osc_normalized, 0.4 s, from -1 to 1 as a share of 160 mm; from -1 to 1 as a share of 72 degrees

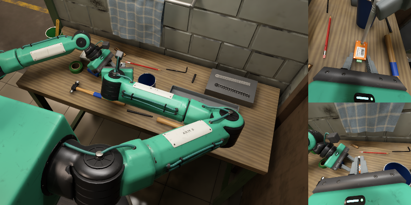R 555 -85 130, 83 24 -51, 28 -96 0, 6. L 575 -35 17, -12 -66 -74, -98 18 0, 39. Base. Camera -38 -409 911, 51 16 -85, 31 -95 1

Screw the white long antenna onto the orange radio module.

[0.004, 0.000, 0.004, -0.003, 0.005, 0.024, 1.00, 0.000, 0.000, 0.000, 0.000, 0.000, 0.000, 0.47, 0.000, 0.000, 0.000]
